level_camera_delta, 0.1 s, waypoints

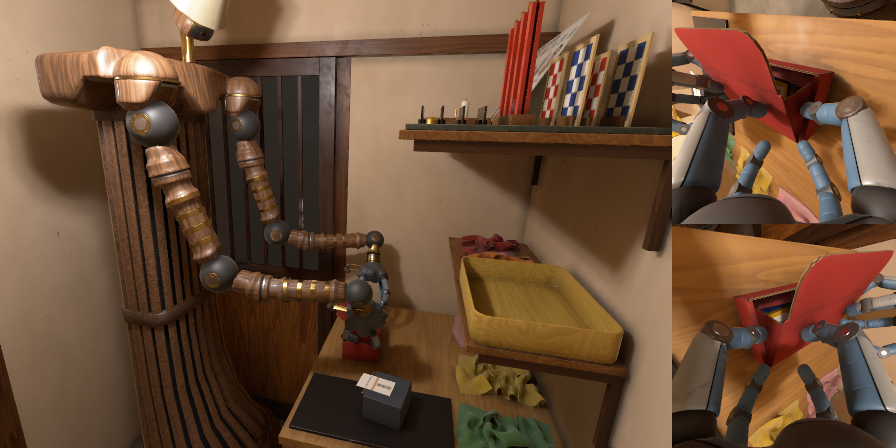R 119 693 1115, 16 80 58, 87 -39 31, 70, tips 0 -45 179, 45 1 180, 0 44 179, -45 0 179. L 154 694 1299, -7 80 -60, -69 40 61, 70, tips 0 45 179, 46 0 179, 0 -44 179, -45 0 179. Base. Camera 1624, 0 26 96, 100 -2 0

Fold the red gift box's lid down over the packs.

R498503495500501501499t500501500i500497500m500500500r500500500 L500502506501500500501t500499500i501502500m500500500r500500500 B500500500
